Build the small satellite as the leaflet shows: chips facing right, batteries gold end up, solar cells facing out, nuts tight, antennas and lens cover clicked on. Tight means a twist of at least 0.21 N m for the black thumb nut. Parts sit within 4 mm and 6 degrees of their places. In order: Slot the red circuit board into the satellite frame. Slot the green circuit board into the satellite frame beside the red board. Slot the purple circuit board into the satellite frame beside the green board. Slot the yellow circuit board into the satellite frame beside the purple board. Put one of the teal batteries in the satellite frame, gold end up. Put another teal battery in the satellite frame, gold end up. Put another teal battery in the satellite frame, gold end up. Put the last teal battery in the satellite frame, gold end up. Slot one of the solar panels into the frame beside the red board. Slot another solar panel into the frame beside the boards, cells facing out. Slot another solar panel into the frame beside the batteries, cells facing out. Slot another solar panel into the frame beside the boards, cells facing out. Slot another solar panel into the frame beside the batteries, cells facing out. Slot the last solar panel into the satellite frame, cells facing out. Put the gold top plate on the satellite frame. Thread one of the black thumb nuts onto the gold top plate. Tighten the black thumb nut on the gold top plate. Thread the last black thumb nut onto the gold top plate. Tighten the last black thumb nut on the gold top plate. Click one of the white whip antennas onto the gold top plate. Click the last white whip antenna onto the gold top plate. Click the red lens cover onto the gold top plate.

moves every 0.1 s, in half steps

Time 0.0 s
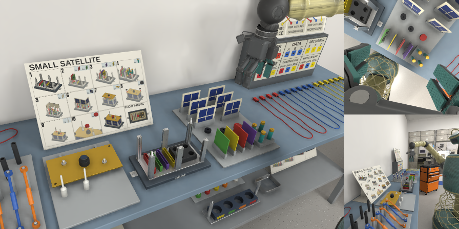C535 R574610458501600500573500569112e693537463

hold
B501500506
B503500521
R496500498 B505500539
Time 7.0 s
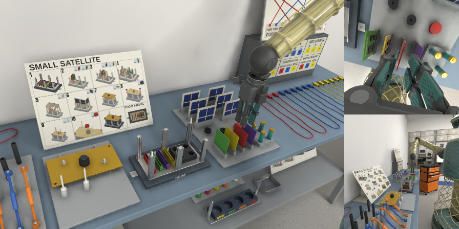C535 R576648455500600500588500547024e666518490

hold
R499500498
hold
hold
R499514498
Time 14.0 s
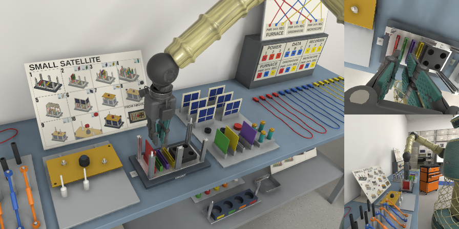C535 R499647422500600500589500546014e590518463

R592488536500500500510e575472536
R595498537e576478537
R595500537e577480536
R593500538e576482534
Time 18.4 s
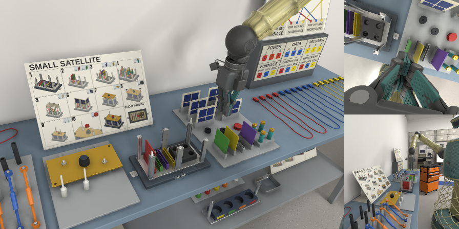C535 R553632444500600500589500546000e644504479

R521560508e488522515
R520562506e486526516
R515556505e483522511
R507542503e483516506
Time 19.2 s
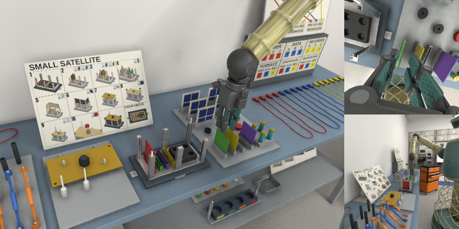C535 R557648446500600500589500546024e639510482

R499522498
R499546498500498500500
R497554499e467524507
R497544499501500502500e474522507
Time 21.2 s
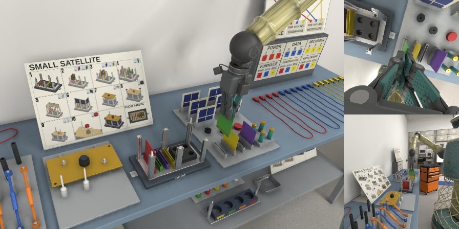C535 R555632445499600500588501547002e646504480

R423458468e443484474
R408486464e413494475
R403498462e405502473
R403500462e408506471
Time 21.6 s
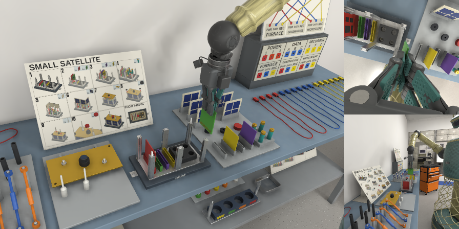C535 R536627437501600500588499547002e629502473

R403500460e411510469
R403500460e414514469
R404502461e416516468
R405508463e418520467
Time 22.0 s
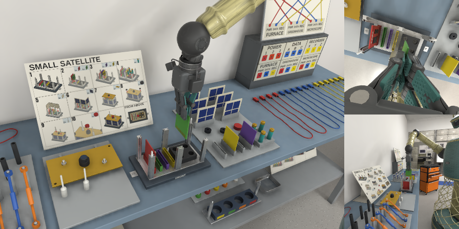C535 R515627429501600500588499547002e609505466

R418528467e421530469
R432550472
R457568485
R481578493e456540497
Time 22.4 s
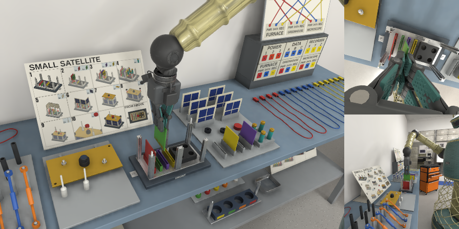C535 R500637423501600500588499547002e593512460

R496568498
R501550502
R501526502
R500508500
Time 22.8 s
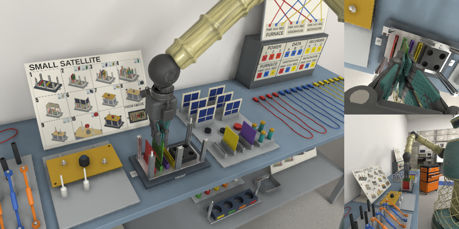C535 R499648423500600500588500547002e588518461

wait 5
R502500499
hold
hold
hold
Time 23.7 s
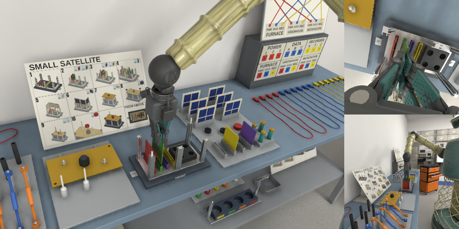C535 R500648423500600500588500547002e588518460

R500506500
R497514499499500498500
R497518499
R500516500
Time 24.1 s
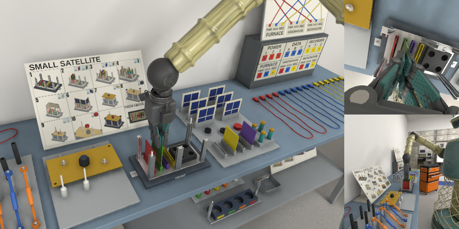C535 R499651423501600500588499547002e586519460

R500518500
R502522499e492516503
R500522500e493516504
R500518500e492512503
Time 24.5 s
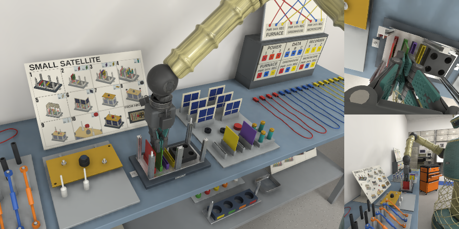C535 R499656423501600500588499547002e585522461

R502510499
R502504499
hold
hold
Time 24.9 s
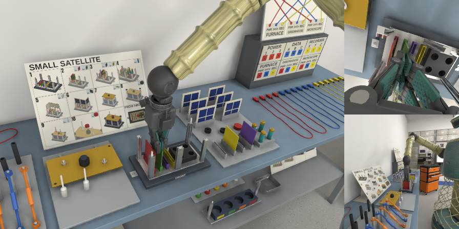C535 R499656423500600500588500547002e584522461

R500502500499500498510
R500502500500500500508
hold
hold
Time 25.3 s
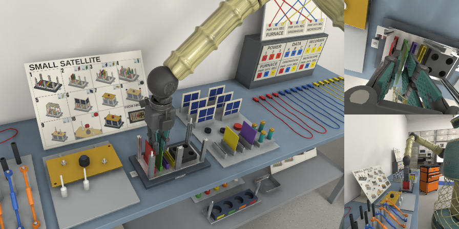C535 R499657423500600500588500547014e584522461

R502484499
R502460499
R519444507e538470511
R549444521e561464525
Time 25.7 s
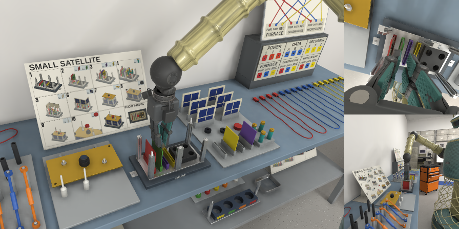C535 R502648424500600500588500547014e589518461

R575460533e573464532
R587480540e577470536
R592496541499500498510e577478536
R595500542e579480535
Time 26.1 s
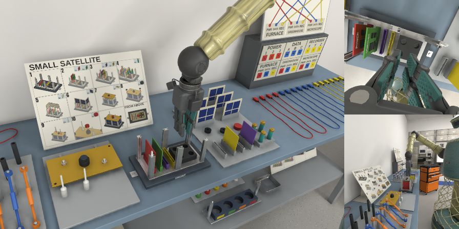C535 R522644433500600500588500547023e606511469

R598500542e584482535
R598500542e584486532
R595500542e586488531
R595500542e589492529
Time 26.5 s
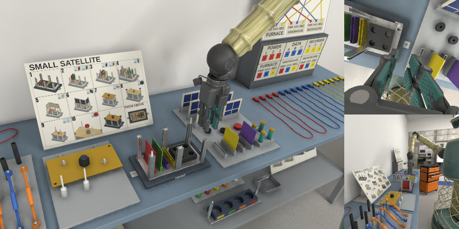C535 R543644442500600500588500547024e625508476

R595500542502500499500e593494526
R595500542e596498524
R595500542e599500522
R595502542e603504520
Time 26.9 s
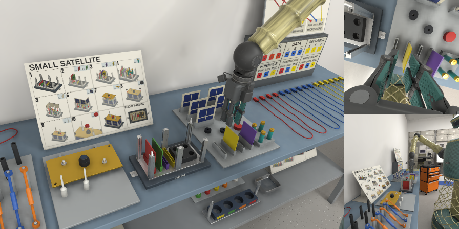C535 R564644451499600500588501547024e647507482

R592502541e603508517
R590506540e601512514
R576512534e586516512
R558520525
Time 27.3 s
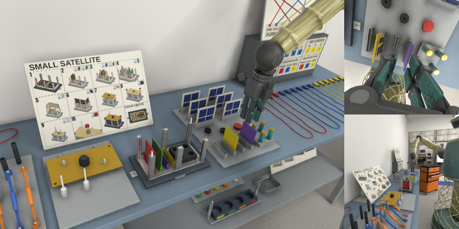C535 R582646459499600499588501547024e670511485

R533518515
R511508507
hold
hold
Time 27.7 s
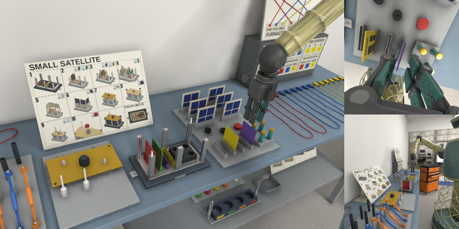C535 R585648460500600500588500547024e673512486

hold
R499516498
R499530498
R499538498e476516511
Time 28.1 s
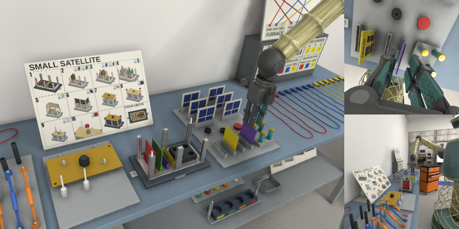C535 R585652460500600500588500547024e670512486

R498538497e477518512
R499532498
R499524498
R499512498
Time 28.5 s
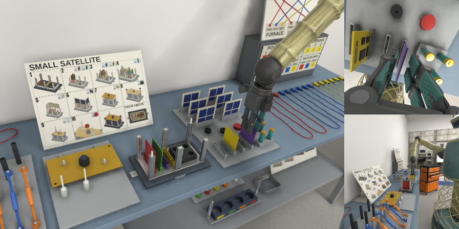C535 R585659460501600500588500547024e665516488

hold
hold
R499500498500500500476
R499500498
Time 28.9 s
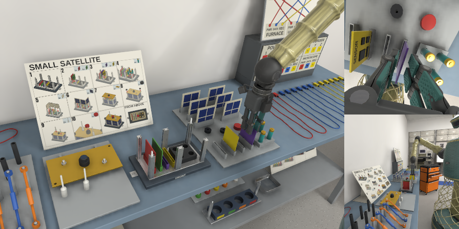C535 R585659460500600500588500547014e664516489

hold
hold
hold
hold
R500488500
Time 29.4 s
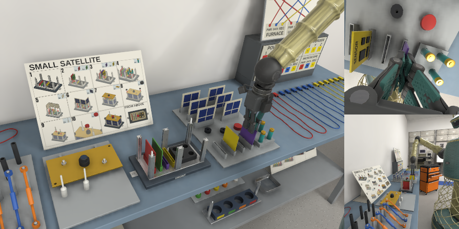C535 R585659460500600500588500547002e664516489

R500468500
R501450497e536482489
R501440497e541478486
R499426498e547472480
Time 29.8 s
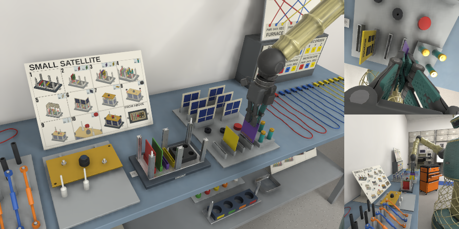C535 R585649460500600500588500547002e671512486

R496410498500500500500e553470476
R483408492e533468474
R459418481e489466476
R431444470e443466482
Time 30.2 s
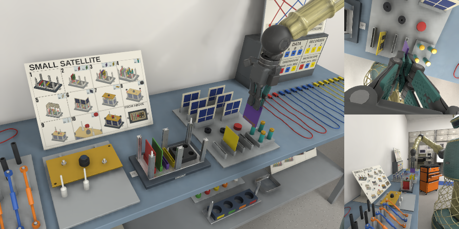C535 R581630458499600500588500547002e678505481

R410474462e405472485
R402494458e389480485
R402500458e389486485
R404500457e394492482
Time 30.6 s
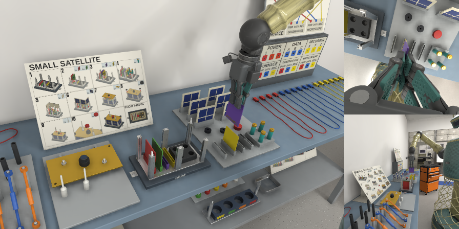C535 R561627450501600501588499547002e654499477

R404500457e399496479
R402502458e401500478
R402502458e402504477
R402502458e407508474
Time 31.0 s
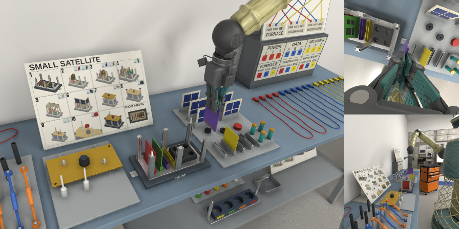C535 R540627441501600500588499547002e632499472

R402500458e410510470
R402500458e411512469
R402502458e414516469
R409516461e415524471
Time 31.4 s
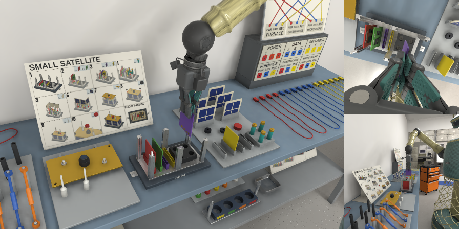C535 R518627432501600500588499547002e612502465

R419538466
R441560474
R468576487e444542493
R489576498
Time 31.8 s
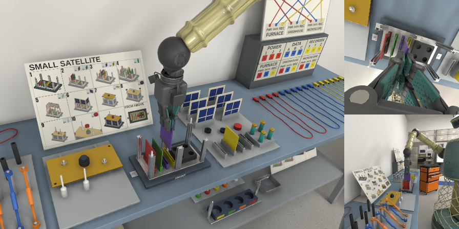C535 R505639426501600500588499547002e595509460

R498562501
R500540500
hold
hold
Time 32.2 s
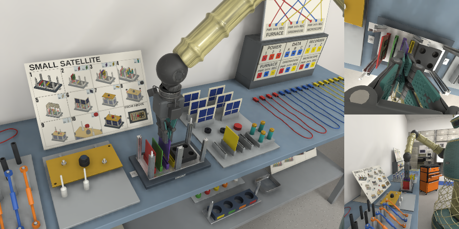C535 R505648426500600500588500547002e591513460

hold
hold
R499510498499500498500
R498518497
